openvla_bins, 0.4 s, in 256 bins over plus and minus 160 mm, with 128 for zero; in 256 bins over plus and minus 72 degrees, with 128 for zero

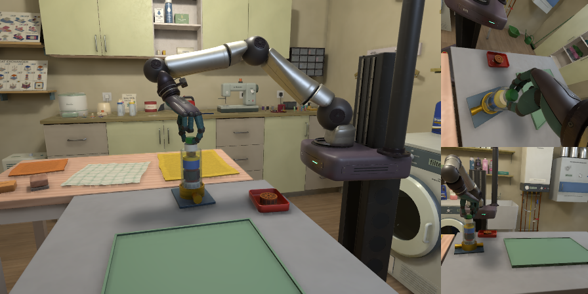R -95 -26 883, 0 97 23, 86 12 -50, 28, tips 14 26 124, 24 68 125, 7 68 125, -10 40 66, -22 39 59. Base. Camera 1187, 0 -97 -22

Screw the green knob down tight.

129 128 128 128 208 146 25 129 139 124 127 121 126 128 122 126 128 128 125 128 128 126 128 128 128
